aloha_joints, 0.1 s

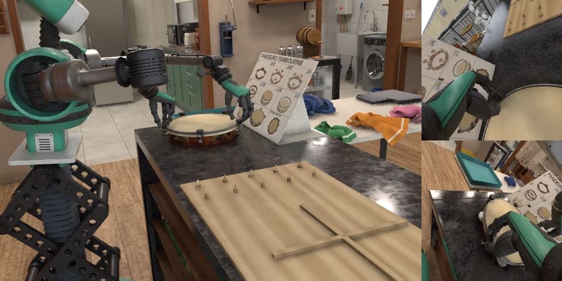R joints 103 27 -101 127 54 -61 68, 358 82 67, 4 2 -100, 73 69 4, 16, tips 16 31 124, 24 61 125, 7 63 125, -10 43 56, -22 42 51. L joints 94 26 -90 71 91 -50 -3, 626 22 75, 2 -2 -100, -67 74 -3, 35, tips 15 -21 124, 24 -72 126, 6 -71 125, -10 -40 66, -22 -39 59. Torso joints 281. Base. Camera 258 -1365 444, 18 94 -30, 98 -20 -6
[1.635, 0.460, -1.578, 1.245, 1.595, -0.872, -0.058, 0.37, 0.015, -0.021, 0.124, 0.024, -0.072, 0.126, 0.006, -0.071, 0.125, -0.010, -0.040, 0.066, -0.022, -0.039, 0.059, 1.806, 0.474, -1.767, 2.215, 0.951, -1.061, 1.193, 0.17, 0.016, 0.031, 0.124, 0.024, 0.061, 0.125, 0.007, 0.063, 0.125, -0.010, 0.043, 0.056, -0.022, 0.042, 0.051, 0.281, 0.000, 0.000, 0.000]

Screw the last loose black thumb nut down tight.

[1.675, 0.467, -1.643, 1.381, 1.249, -0.906, 0.583, 0.36, 0.015, -0.022, 0.124, 0.024, -0.071, 0.126, 0.006, -0.072, 0.125, -0.010, -0.040, 0.067, -0.021, -0.039, 0.060, 1.806, 0.473, -1.767, 2.214, 0.951, -1.060, 1.193, 0.01, 0.016, 0.045, 0.120, 0.023, 0.055, 0.123, 0.006, 0.056, 0.122, -0.010, 0.042, 0.056, -0.022, 0.042, 0.051, 0.281, 0.000, 0.000, 0.000]
